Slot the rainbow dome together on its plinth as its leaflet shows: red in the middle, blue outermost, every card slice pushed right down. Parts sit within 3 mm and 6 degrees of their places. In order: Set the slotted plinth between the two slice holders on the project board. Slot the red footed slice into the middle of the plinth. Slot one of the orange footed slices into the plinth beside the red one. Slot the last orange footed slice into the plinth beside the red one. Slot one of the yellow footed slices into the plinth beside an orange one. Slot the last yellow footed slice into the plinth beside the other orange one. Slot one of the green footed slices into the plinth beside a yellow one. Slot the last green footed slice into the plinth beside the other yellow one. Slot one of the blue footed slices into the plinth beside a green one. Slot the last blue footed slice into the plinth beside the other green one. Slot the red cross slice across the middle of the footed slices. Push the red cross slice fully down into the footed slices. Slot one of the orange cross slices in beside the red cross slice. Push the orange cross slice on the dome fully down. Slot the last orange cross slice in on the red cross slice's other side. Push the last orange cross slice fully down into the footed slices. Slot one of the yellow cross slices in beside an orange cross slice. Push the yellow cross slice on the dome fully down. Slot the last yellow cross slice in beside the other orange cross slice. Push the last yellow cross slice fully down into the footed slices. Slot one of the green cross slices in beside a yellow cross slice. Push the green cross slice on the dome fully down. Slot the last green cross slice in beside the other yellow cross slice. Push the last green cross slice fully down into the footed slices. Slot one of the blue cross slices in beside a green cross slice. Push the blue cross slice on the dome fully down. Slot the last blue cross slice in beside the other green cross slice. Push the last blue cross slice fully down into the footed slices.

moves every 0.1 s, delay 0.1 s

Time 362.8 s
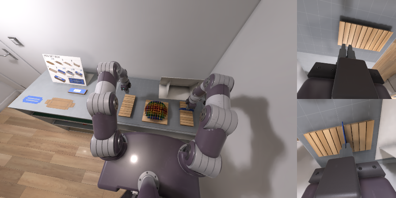C557 R586698354500600500516500599001e574582320 L450686388500600500485500401008e452580337

R479460499500508500500
R469469499500517500500
R465482497500526500500
R465492496500530500500
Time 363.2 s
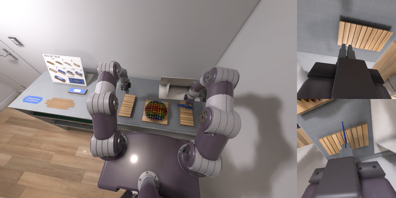C557 R577684354501600501533499595001e567570316 L450686388500600500485500401008e452580338

R466498495499532501500
R466500495499533501500
R466500494500533501500
R466500494500532501500
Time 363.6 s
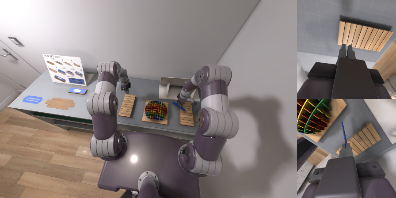C557 R564683353500600500568500574001e558567315 L450686388500600500485500401008e452580338

R466499494500532501500
R466499495500533500500
R466500495500533500500
R467500495500532501500
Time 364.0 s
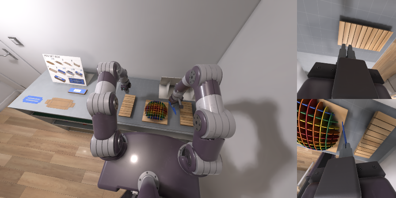C557 R548683351500600500596500528001e549565315 L450686388500600500485500401008e452580338

R470501495500529501500
R475502496500524501500
R482503497500517501500
R491504498500509501500
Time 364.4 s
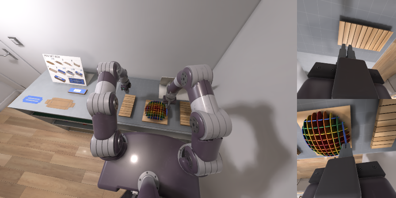C557 R537684349500600500600500493001e542566314 L450686388500600500485500401008e453580338

R497503498500504500500
hold
hold
hold
